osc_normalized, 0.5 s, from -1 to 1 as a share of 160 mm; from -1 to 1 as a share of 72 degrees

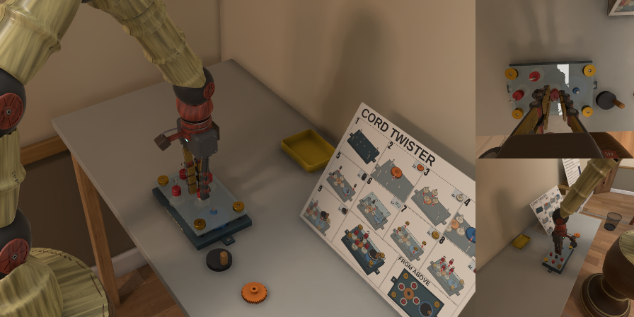R 490 222 75, 1 0 -100, 5 -100 0, 19. Base. Camera 42 -740 1034, 38 67 -64, 87 -50 -1

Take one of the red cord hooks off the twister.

[-0.017, -0.003, 0.276, 0.000, 0.000, 0.000, 1.00, 0.000, 0.000, 0.000]
